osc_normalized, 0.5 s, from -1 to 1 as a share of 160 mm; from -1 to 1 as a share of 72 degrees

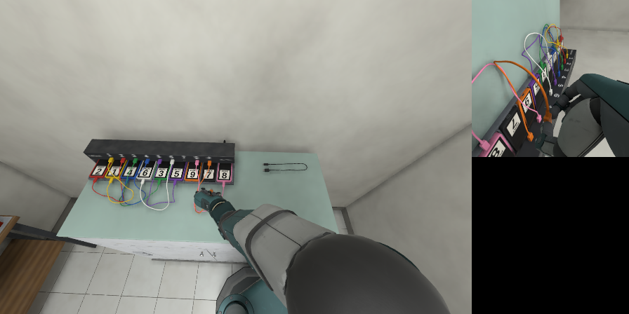R 35 527 153, 48 58 -66, -77 64 0, 2, tips 19 35 107, 18 58 107, 7 45 64. Base. Head 60 55. Camera -24 236 784, 29 50 -82, 87 -50 0

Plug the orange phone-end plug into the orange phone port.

[0.000, 0.000, 0.000, 0.000, 0.000, 0.000, 1.00, 0.000, 0.000, 0.000, 0.000, 0.000, 0.000, 0.000, 0.000, 0.000, 0.148, 0.017, 0.190, 0.000, 0.000]
